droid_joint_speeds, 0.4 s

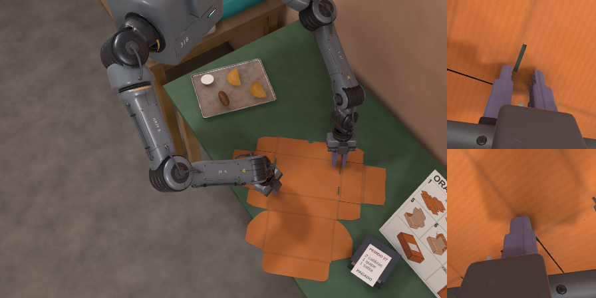R joints 47 30 -95 82 -37 -26 129, 415 -92 19, 15 24 -96, -7 -96 -26, 0. L joints 55 18 -96 50 -41 -6 61, 549 125 19, 15 -24 -96, -83 -56 1, 23. Torso joints 587. Base. Camera 823 -812 1618, -35 40 -85, 82 57 -7

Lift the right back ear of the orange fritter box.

[-0.05, 0.04, -0.03, 0.09, 0.08, -0.08, -0.04, 1.00, -0.06, 0.12, 0.03, 0.21, 0.03, -0.11, 0.06, 1.00, -0.001, 0.000, 0.000, 0.000]
